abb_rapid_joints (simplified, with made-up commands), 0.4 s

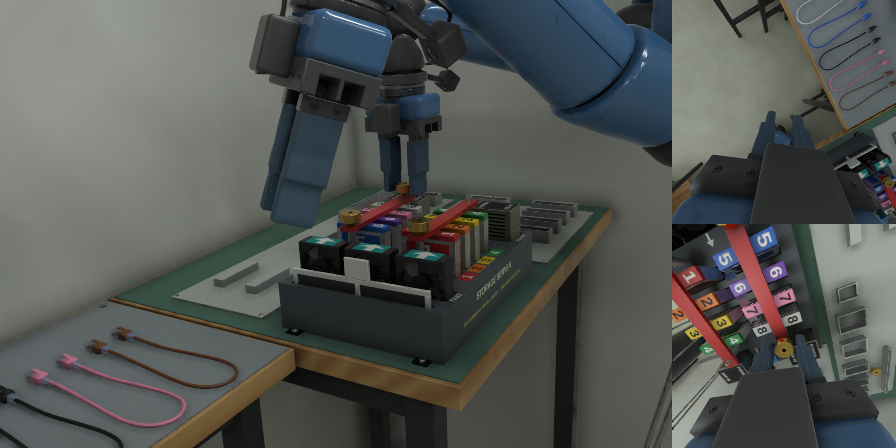R joints -34 20 86 0 -106 -46, 475 48 131, 0 0 -100, 98 -18 0, 33. L joints 50 0 131 0 -112 0, 321 504 237, 22 26 -94, 77 -64 -1, 25. Torso joints 830. Base. Camera 48 850 352, 54 -79 -29, -84 -55 -7
T_ROB_R: MoveAbsJ [-33.7,20.1,86.4,0.0,-106.5,-46.1], v10, fine, tool0;
T_ROB_R: g_MoveTo 33.4;
T_ROB_L: MoveAbsJ [49.9,0.0,131.5,-0.3,-111.5,-0.2], v10, fine, tool0;
T_ROB_L: g_MoveTo 24.8;
Set_torso [829.5];
Set_base [0.0,0.0,0.0];

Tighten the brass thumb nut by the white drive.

T_ROB_R: MoveAbsJ [-33.7,20.2,86.3,0.0,-106.5,-93.8], v10, fine, tool0;
Set_base [0.1,0.1,0.0];
